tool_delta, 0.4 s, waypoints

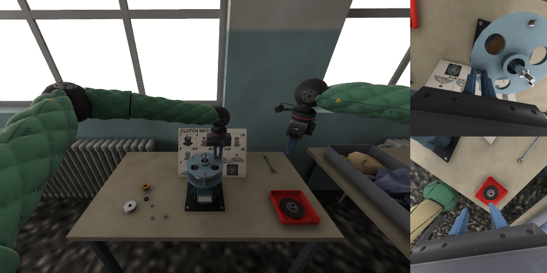R 324 337 479, 0 100 0, 64 0 77, 46. L 61 471 604, 0 100 0, -100 0 0, 12. Base. Head 0 30. Camera 709, 0 51 86, 100 0 0

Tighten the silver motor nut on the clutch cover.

R500500500 L501501500500500600488 E499500
